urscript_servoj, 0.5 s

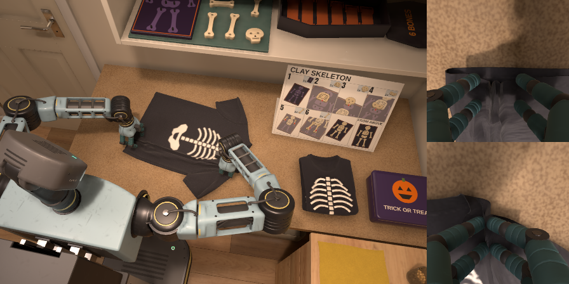R joints 89 79 -114 115 -101 68 47, 385 -349 15, 0 0 -100, -99 15 0, 0, tips 18 -21 129, 19 -5 127, -19 -3 128, -19 -18 130. L joints 78 25 -98 94 -102 78 62, 448 56 25, -1 0 -100, 99 -15 -1, 41, tips 19 29 131, 19 -28 131, -19 -29 131, -19 29 131. Torso joints 682. Base. Camera -107 -388 1164, 47 9 -88, 19 -98 0
servoj([1.5515, 1.3783, -1.9888, 2.0062, -1.7650, 1.1787, 0.8178]) # right
rq_move(255) # right
set_thumb([0.018, -0.021, 0.129]) # right
set_index([0.019, -0.005, 0.127]) # right
set_middle([-0.019, -0.003, 0.128]) # right
set_ring([-0.019, -0.018, 0.130]) # right
servoj([1.3645, 0.4391, -1.7038, 1.6401, -1.7719, 1.3673, 1.0817]) # left
rq_move(161) # left
set_thumb([0.019, 0.029, 0.131]) # left
set_index([0.019, -0.028, 0.131]) # left
set_middle([-0.019, -0.029, 0.131]) # left
set_ring([-0.019, 0.029, 0.131]) # left
set_torso([0.682])
set_base([0.000, 0.000, 0.0000])

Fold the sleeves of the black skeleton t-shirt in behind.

servoj([1.5476, 1.3707, -1.9915, 1.9981, -1.7642, 1.1756, 0.8180]) # right
set_thumb([0.019, 0.004, 0.117]) # right
set_index([0.019, -0.035, 0.099]) # right
set_middle([-0.019, -0.038, 0.096]) # right
set_ring([-0.019, 0.022, 0.104]) # right
servoj([1.3558, 0.4362, -1.7094, 1.6300, -1.7791, 1.3580, 1.0767]) # left
set_index([0.019, -0.029, 0.131]) # left
